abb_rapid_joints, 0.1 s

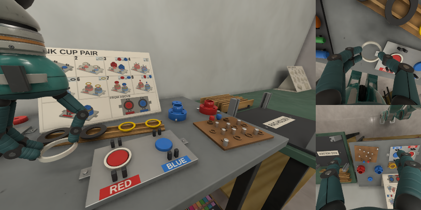R joints -14 108 64 123 -55 109 139, 261 -355 306, 1 -2 -100, 1 100 -2, 126, tips 0 -75 146, 12 74 147, -12 74 147. L joints 91 47 -72 109 -92 90 5, 416 80 77, 0 2 -100, 24 -97 -2, 36, tips 0 31 145, 12 -22 146, -12 -22 146. Torso joints 468. Base. Head -23 20. Camera 193 -37 208, 86 -37 -34, -40 -92 0
T_ROB_R: MoveAbsJ [-14.4,107.8,63.9,122.6,-54.8,109.1,138.8], vmax, fine, tool0;
T_ROB_R: g_MoveTo 126.1;
T_ROB_R: Set_thumb [0.0,-74.9,145.6];
T_ROB_R: Set_index [11.5,73.6,146.7];
T_ROB_R: Set_middle [-11.5,73.6,146.7];
T_ROB_L: MoveAbsJ [90.9,47.1,-71.5,108.9,-92.0,90.0,4.7], vmax, fine, tool0;
T_ROB_L: g_MoveTo 36.4;
T_ROB_L: Set_thumb [0.0,31.3,144.7];
T_ROB_L: Set_index [11.5,-22.1,146.4];
T_ROB_L: Set_middle [-11.5,-22.3,146.4];
Set_torso [467.7];
Set_base [0.0,0.0,0.0];
Set_head [-23.4,20.0];

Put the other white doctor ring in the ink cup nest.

T_ROB_R: MoveAbsJ [-14.6,107.9,63.7,122.6,-54.9,108.9,138.6], vmax, fine, tool0;
T_ROB_L: MoveAbsJ [94.2,42.5,-71.0,106.2,-89.9,91.7,7.8], vmax, fine, tool0;
T_ROB_L: g_MoveTo 21.6;
T_ROB_L: Set_thumb [0.0,-0.2,132.8];
T_ROB_L: Set_index [11.5,1.1,137.3];
T_ROB_L: Set_middle [-11.5,0.8,136.4];
Set_base [0.1,0.2,0.0];
Set_head [-23.3,20.0];
